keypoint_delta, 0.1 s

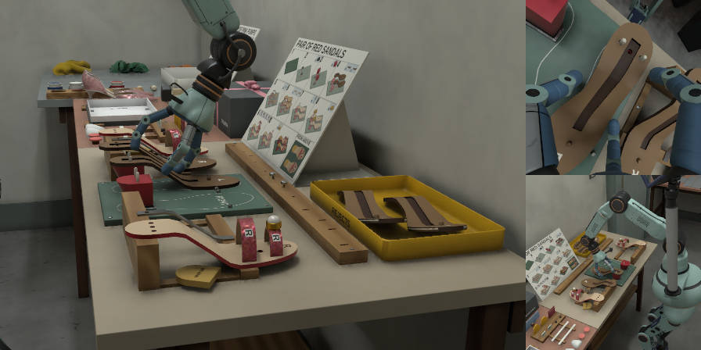R -190 316 1243, -54 83 -17, -35 -4 94, 94, tips 0 -51 147, 50 28 147, -48 28 147. Base. Camera 377, 0 27 96, 100 -1 0

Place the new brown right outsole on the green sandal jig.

R500500500502500495498500505t500493500i501500500m500500500 B500500500
